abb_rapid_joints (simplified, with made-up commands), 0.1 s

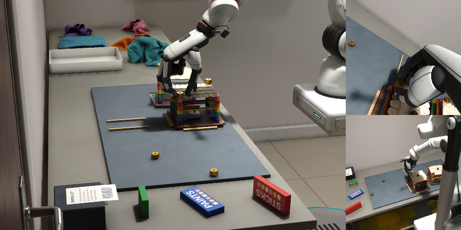R joints -3 6 121 -24 20 21, 619 32 139, -1 -1 -100, 100 -10 -1, 25, tips 21 43 176, 34 90 179, 8 89 177, -14 57 94, -31 56 85. Torso joints 482. Base. Camera 981 1705 711, -18 -92 -36, -98 20 0
MoveAbsJ [-3.4,6.0,121.4,-24.4,20.0,20.5], v10, fine, tool0;
g_MoveTo 25.0;
Set_thumb [20.9,43.3,176.3];
Set_index [33.5,89.8,178.5];
Set_middle [8.5,89.4,177.4];
Set_ring [-13.8,57.1,93.7];
Set_little [-30.5,55.9,84.9];
Set_torso [481.6];
Set_base [0.0,0.0,0.0];

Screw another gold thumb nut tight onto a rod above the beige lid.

MoveAbsJ [-1.2,6.2,121.3,-5.8,17.9,-3.1], v800, fine, tool0;
g_MoveTo 25.2;
Set_thumb [21.0,43.5,176.3];
Set_middle [8.5,89.6,177.5];
Set_ring [-13.8,57.0,93.7];
Set_little [-30.3,55.9,84.9];
